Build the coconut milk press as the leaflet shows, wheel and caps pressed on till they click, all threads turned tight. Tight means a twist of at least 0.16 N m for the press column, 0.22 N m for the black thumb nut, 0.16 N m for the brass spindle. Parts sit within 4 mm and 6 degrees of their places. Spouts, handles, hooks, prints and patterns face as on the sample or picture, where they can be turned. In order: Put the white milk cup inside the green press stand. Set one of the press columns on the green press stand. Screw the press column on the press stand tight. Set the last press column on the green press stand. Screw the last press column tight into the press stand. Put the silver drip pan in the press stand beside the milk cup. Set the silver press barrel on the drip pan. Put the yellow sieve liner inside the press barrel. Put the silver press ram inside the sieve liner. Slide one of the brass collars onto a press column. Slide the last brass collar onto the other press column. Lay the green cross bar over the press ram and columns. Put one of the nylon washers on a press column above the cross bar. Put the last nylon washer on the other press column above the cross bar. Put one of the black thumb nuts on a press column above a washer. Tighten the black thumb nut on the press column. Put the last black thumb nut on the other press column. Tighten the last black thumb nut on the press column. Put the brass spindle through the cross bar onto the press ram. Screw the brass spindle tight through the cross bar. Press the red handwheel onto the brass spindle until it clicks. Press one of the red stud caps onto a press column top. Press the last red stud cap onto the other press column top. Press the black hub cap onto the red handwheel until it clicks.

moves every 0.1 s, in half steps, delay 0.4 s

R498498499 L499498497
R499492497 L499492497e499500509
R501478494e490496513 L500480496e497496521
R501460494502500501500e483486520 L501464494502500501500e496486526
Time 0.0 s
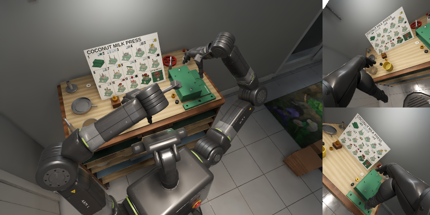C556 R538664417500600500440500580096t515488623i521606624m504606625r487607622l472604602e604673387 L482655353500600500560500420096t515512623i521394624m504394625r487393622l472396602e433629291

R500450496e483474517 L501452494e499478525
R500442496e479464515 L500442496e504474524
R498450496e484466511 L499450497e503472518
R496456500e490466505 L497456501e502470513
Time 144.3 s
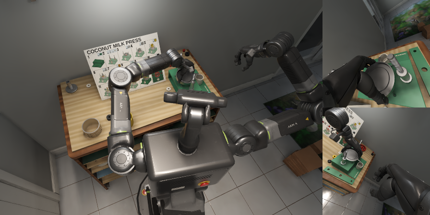C556 R596664423500600499463500593028t515525624i524568625m507568625r490540566l478540559e653658357 L539713452505600498431502428096t515516621i521391623m504392625r488396622l472399604e457657389

L500496496
L499494497500500500500
hold
hold
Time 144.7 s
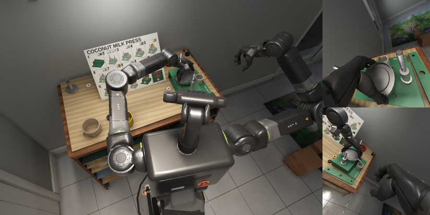C556 R596663423500600499463500593028t515525624i524568625m507568625r490540566l478540559e653658357 L538713452515599493430506429096t515516621i521392623m504392625r488396622l472399604e453662389

hold
hold
hold
hold
hold
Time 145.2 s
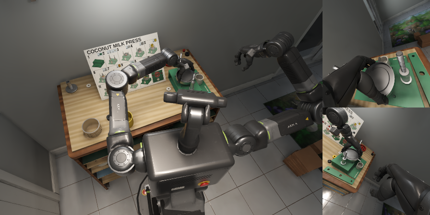C556 R596663423500600499463500593028t515525624i524568625m507568625r490540566l478540559e653658357 L538712452515599493430505428096t515516621i521392623m504392625r488396622l472399604e453662389

L500498496
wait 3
L498500499
L498506499501502498500
L499510497
L498510496
L498510496
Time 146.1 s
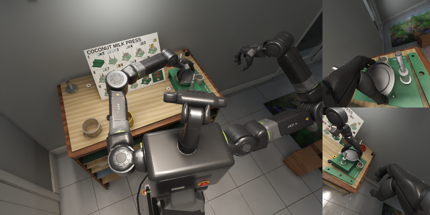C556 R596663423500600499463500593028t515525624i524568625m507568625r490540566l478540559e653658357 L539713452515599493430505429096t515516621i521392623m504392625r488396622l472399604e453662389

L498508496
L499506497
L499504497
L499504497
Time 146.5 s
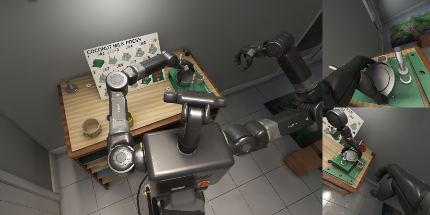C556 R596664423500600499463500593028t515525624i524568625m507568625r490540566l478540559e653658357 L539715452516599493430506429096t515516621i521392623m504392625r488396622l472399604e453664389

hold
hold
L499502497
hold
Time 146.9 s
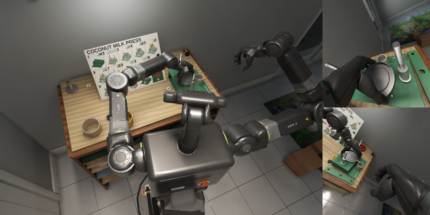C556 R596663423500600499463500593028t515525624i524568625m507568625r490540566l478540559e653658357 L539717452516599493430506429096t515516621i521392623m504392625r488396622l472399604e453665389

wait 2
Lt498495501i499504501m501504500r501503501
Lt501500500i500499500m500500501r500500501
Lt500501499m500499499r500499500l500499499
Lt500501499i500498499m500498499r500498500l500498499
Lt500502499i500497498m500498498r500497499l500497498
L497498498t500502498i500495497m500497498r500497499l500497498
L497492498t500506496i500487492m500491494r501491495l500492495
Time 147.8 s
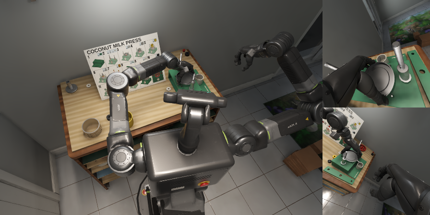C556 R596664423500600499463500593028t515525624i524568625m507568625r490540566l478540559e653658357 L539717452515599493430506429096t515518620i521391623m504391625r487395622l472399604e453665389

L497482498t500506496i500485490m500492495r500491494l500490493
L499468497t499503498i500491493r500491494l500492494
L499460497i500500498m500499499l500496496
L499466497t500499501i500503501
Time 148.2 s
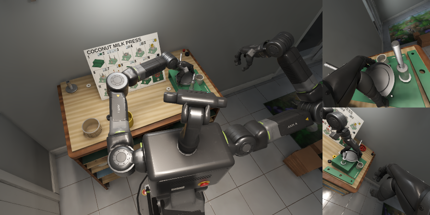C556 R596664423500600499463500593028t515525624i524568625m507568625r490540566l478540559e653658357 L539717452515599493430506429096t516521618i521389622m504387622r487391620l472394601e453665389

L497476498
hold
L498494499
hold
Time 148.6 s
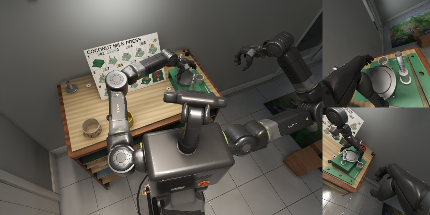C556 R596663423500600500463500593028t515525624i524568625m507568625r490540566l478540559e653658357 L539711452516599493430506429096t515524616i521381616m504382619r487382615l472388597e453662389

hold
hold
Lt500499501i500502502r500501501
Lt500495503i501506504m501503502r500518503l500505503
Lt501491505i502509506m502507505r501561492l502534509
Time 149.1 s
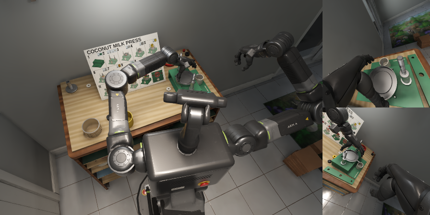C556 R596663423500600499463500593028t515525624i524568625m507568625r490540566l478540559e653658357 L539709452516599493430506429096t515524617i521382617m504382619r487382615l472388597e453662389

Lt501490506i502510506m502510506r502574464l506566492
Lt500492504m502509505r502553453l506564462
Lr501521460l502536456
Ll502508469
Lr501501494l500499491
L498496496r501500498l501500496
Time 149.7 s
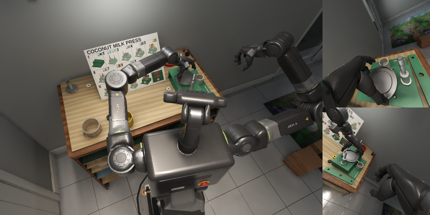C556 R596663423500600499463500593028t515525624i524568625m507568625r490540566l478540559e653658357 L539709452516599493430506429096t516515622i523391623m506390624r489451596l477440601e453662389

L492492493r501500498
L484486488
L463486476500504500500r500500499e462484489
L441492462500508500500
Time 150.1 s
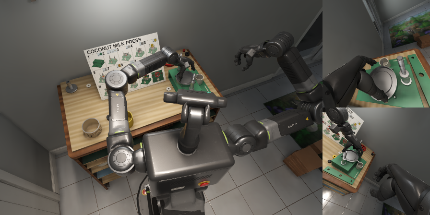C556 R596663423500600499463500593028t515525624i524568625m507568625r490540566l478540559e653658357 L539709452516599493430506429096t515512623i523395625m507394625r490460568l478461562e453662389

L422498451500514500500
L412500445501520503500
L407502442501528503500e413518462
L406506439501536503500e418522458
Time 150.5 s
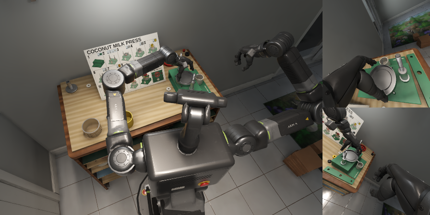C556 R596664423500600499463500593028t515525624i524568625m507568625r490540566l478540559e653658357 L533708448515599493428506431096t515512623i523395625m507394625r490460566l479461560e444659386

L408506440501542503500
L406506439502544504500
L406508439502544504500
L405506441502544504500e444520453
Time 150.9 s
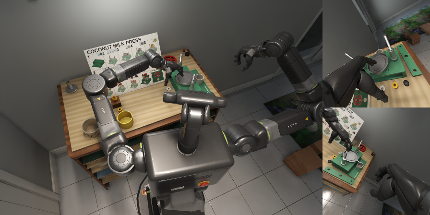C556 R596663423500600500463500593028t515525624i524568625m507568625r490540566l478540559e653658357 L517708439513599492420506441096t515512623i523395625m507394625r490460566l479461560e429662381

L405506441501542503500e452512455
L406504439501542503500
L406504439503544502500
L405506441503544502500
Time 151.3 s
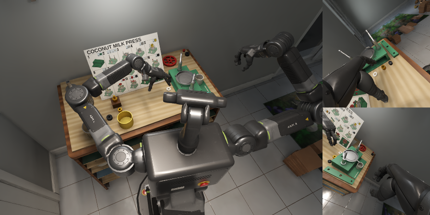C556 R596664423500600499463500593028t515525624i524568625m507568625r490540566l478540559e653658357 L497710426508599492405505468096t515512623i523395625m507394625r490460566l479461560e414668371

L405508441503544502500e464508451
L405506441502544501500e467504450
L405506441502544501500e470504449
L405506441503542499500e473504449
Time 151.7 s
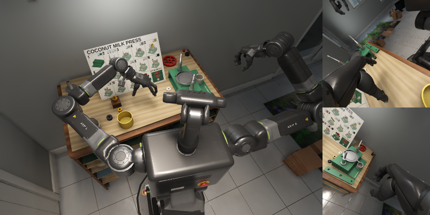C556 R596663423500600500463500593028t515525624i524568625m507568625r490540566l478540559e653658357 L476711413504600492400504499096t515512623i523395625m507394625r490460566l479461560e403672360

L407506442503542499500e476504451
L405506441504542500500e476502446
L405508441504542500500e480502448
L405508441502538501500e480502444
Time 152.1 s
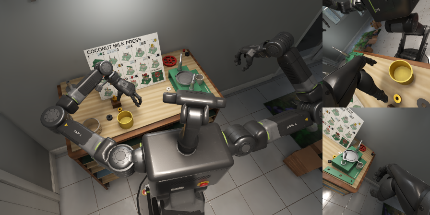C556 R596663422500600500463500593028t515525624i524568625m507568625r490540566l478540559e653658357 L453713400501600496406502535096t515512623i523395625m507394625r490460566l479461560e394673346

L405508441500532500500e483500443
L407510442500524500500
L416510450500516500500
L431514459500508500500
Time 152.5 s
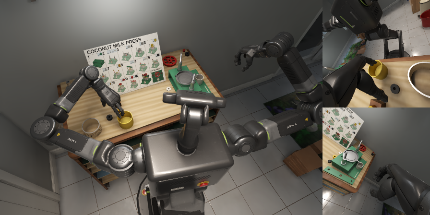C556 R596663422500600500463500593028t515525624i524568625m507568625r490540566l478540559e653658357 L436714389500600499419501558096t515512623i523395625m507394625r490460566l479461560e390674337

L457514474
L478514487
L492508498
hold
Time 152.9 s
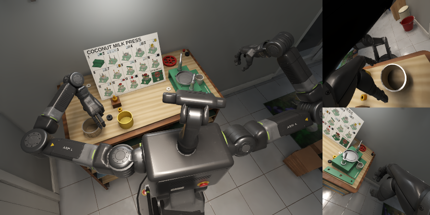C556 R596663422500600500463500593028t515525624i524568625m507568625r490540566l478540559e653659357 L414717376501600500431501573096t515512623i523395625m507394625r490460566l479461560e386674321

hold
L500498500
hold
hold
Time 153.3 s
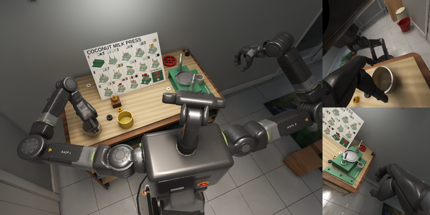C556 R596663422500600500463500593028t515525624i524568625m507568625r490540566l478540559e653659357 L410719373501600500432501573096t515512623i523395625m507394625r490460566l479461560e386675319

hold
hold
L501500503
L500500504
L501500503
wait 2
L502504501
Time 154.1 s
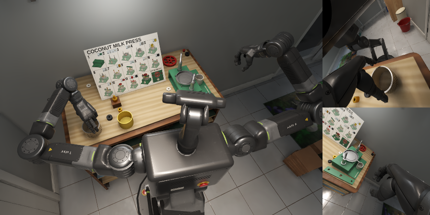C556 R596663422500600500463500593028t515525624i524568625m507568625r490540566l478540559e653659357 L410719373501600500432501573096t515512623i523395625m507394625r490460566l479461560e386675320

L502512501
L502520501501502503500
L502524501
L500522500
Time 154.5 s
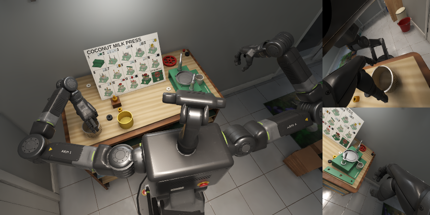C556 R596663422500600500463500593028t515525624i524568625m507568625r490540566l478540559e653659357 L410720374501600500432500573096t515512623i523395625m507394625r490460566l479461560e386675320

L500514500
L500506500
hold
hold
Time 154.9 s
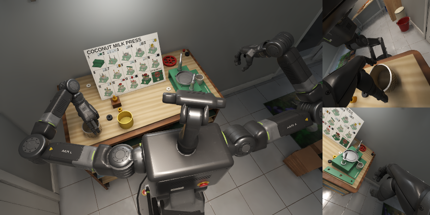C556 R596663422500600500463500593028t515525624i524568625m507568625r490540566l478540559e653659357 L410724374499600500432499574096t515512623i523395625m507394625r490460566l479461560e386676320

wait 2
L498500499t500495501i500505501m500505500
L499502497
hold
Lt500493501i501496499m500505500
Lt500498501
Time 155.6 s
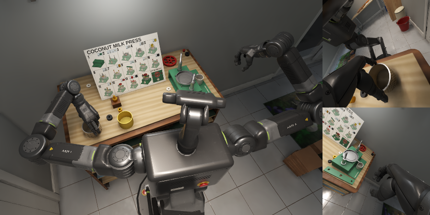C556 R596663422500600500463500593028t515525624i524568625m507568625r490540566l478540559e653659357 L410726374499600500432499574096t515512623i523395625m507394625r490460566l479461560e386676320

Lm500505500
Lm500505500
Lm499500500
Lt500491502i500503501m500503500r500500499l500500499
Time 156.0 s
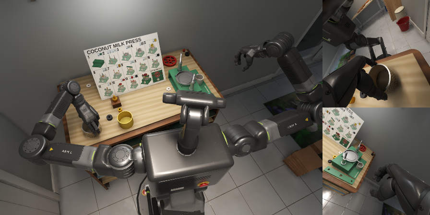C556 R596663422500600500463500593028t515525624i524568625m507568625r490540566l478540559e653659357 L410726373499600500432500573092t515507624i523400626m507400625r490460566l479461560e386676320

Lt500483503i499507502m500506500r500500497l500500497
Lt500479502i499509502m500509500l501500497
Lt500482502m500510500r500500497
L500496500r500500497l501499497
L500494500m500511500
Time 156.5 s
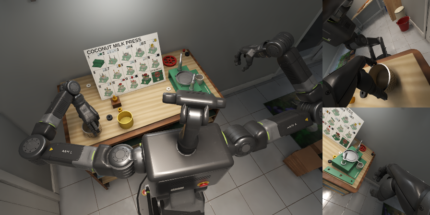C556 R596663422500600500463500593028t515525624i524568625m507568625r490540566l478540559e653659357 L410726373499600500432499574092t515507625i524397625m506403625r490460566l479461560e386676320

Lr500500497
Lr500500497l500500498
hold
hold
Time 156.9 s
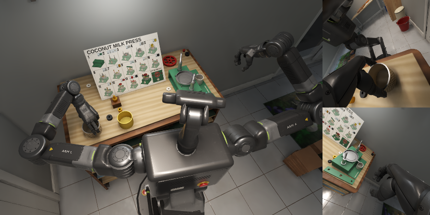C556 R596663422500600500463500593028t515525624i524568625m507568625r490540566l478540559e653659357 L410726373500600500432500574086t515502625i523400626m506402625r490460562l479460556e386676320

L500484500t499484502r499499498l500499498
L500470500
L503452502500498500500
L507440504r500498499l500499499
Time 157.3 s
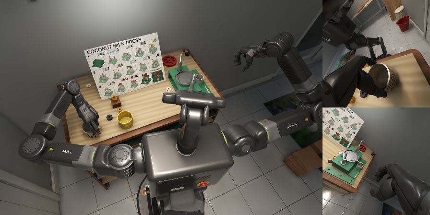C556 R596663422500600500463500593028t515525624i524568625m507568625r490540566l478540559e653659357 L410726373499600500432499574086t515503625i523400626m506403625r491460559l479460553e386676320

L515440509500498500500e501478510
L526448515500496500500e502476515
L538456525500492500500e505482531
L549464532498490499500e507488539
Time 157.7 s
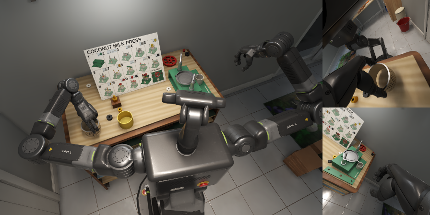C556 R595663422500600500463500593028t515525624i524568625m507568625r490540566l478540559e653659357 L410718374499600500432499573086t515503625i523400626m506403625r490459557l478459552e386675320

L559470538498486499500
L568474543500482500500
L578480549500478500500
L586484554500474500500
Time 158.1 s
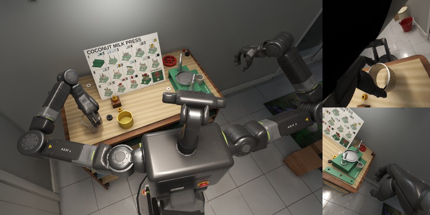C556 R596663422500600500463500593028t515525624i524568625m507568625r490540566l478540559e653658357 L416709377499600501429499571086t515503625i523400626m506403625r490458556l478458551e387671324

L590486556501470498500e521486555
L592488557501470498500
L592488557501470498500
L592488557501470498500
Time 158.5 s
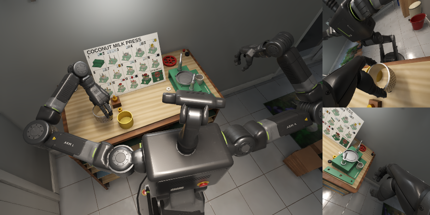C556 R596663422500600500463500593028t515525624i524568625m507568625r490540566l478540559e653659357 L433703387499600499419500559086t515503625i523400626m506403625r490458556l478458551e390669337

L592486557503470499500e533484555
L592486557502470501500
L592486557502470501500
L590488556501470498500
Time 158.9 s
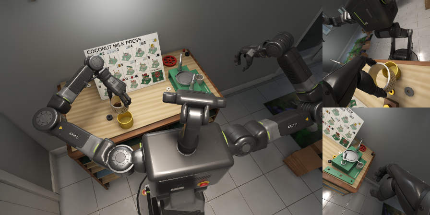C556 R596663422500600499463500593028t515525624i524568625m507568625r490540566l478540559e653658357 L453701400500600499408500540086t515503625i523400626m506403625r490458556l478458551e396667350

L589488558503470499500e546484551
L591486559503470499500t499485501r500499499e552476550
L591486559503470499500e560476552
L590486556503470499500e563476550
